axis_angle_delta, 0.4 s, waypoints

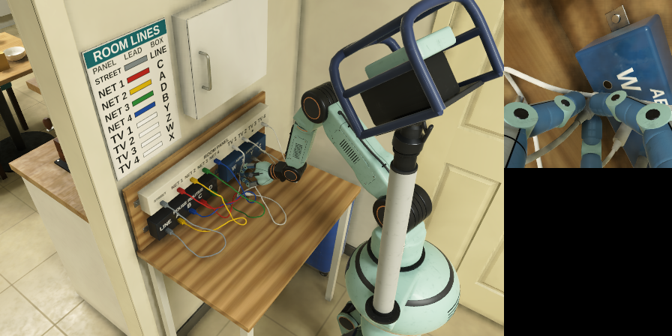R 613 -91 76, 85 10 -52, 36 -83 44, 9, tips 0 -11 147, 8 5 146, -11 11 147. Base. Camera -186 913 1200, 46 -61 -64, -80 -60 -1

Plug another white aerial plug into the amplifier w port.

position: 0.3 -0.2 -0.1; gripper: 0.0; thumb: 0.0 0.9 -0.4; index: -0.2 0.0 -0.2; middle: 0.8 -1.1 -0.6
base: 0.1 0.0 0.0
